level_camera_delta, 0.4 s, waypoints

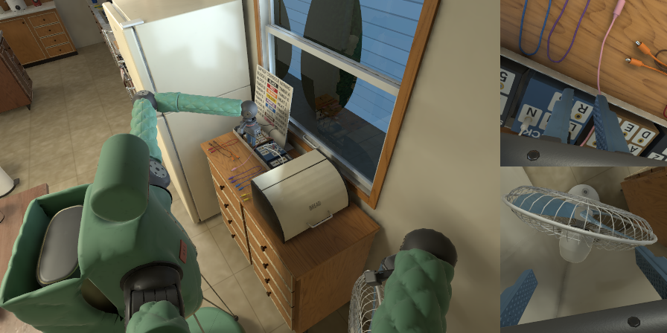R 271 713 281, 0 100 0, -29 0 96, 110. L -85 987 1246, -3 100 3, -68 -4 73, 24. Base. Camera 1142, -6 68 73, 100 9 0

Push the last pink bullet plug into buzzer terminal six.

R500500500 L434545481463505540500 B500500500
